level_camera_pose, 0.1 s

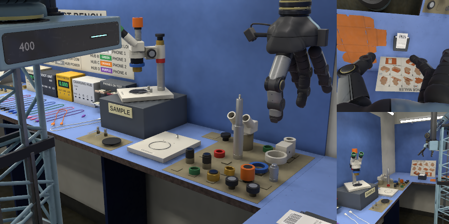R 243 223 788, 2 100 0, 64 -1 76, 94, tips 0 -60 176, 30 125 157, 0 58 178, -30 125 157. Base. Camera 599, 0 29 96, 100 2 0
R561556447502600500564499576094t500500500i500500500m500500500r500500500 B500500500

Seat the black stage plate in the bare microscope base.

R560556447502600500564499576094i500501500r500501500 B500500504
